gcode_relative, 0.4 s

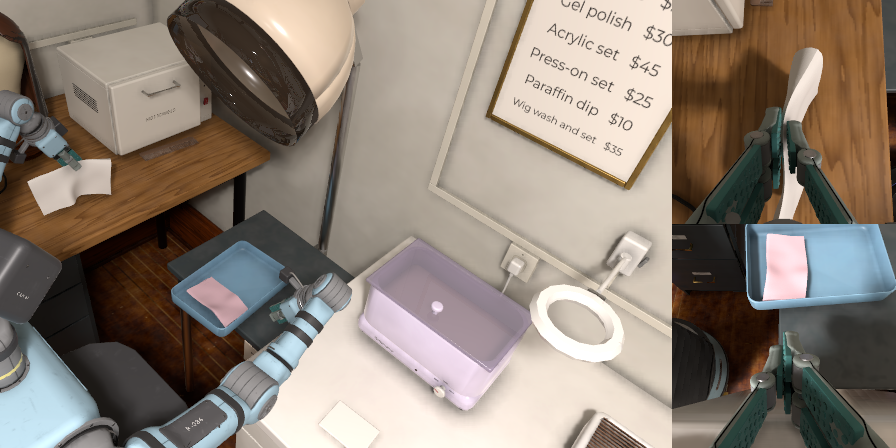R 541 -7 777, -1 57 -82, 100 0 0, 0. L 422 603 894, 47 10 -88, 3 -99 -10, 4. Camera -64 -542 1780, 62 43 -66, 66 -74 14

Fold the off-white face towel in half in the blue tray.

T1 G91 G1 X0.0 Y-0.1 Z0.0
T2 G91 G1 X13.9 Y-16.6 Z26.9 A0.9 B-7.1 C0.1 S0.0
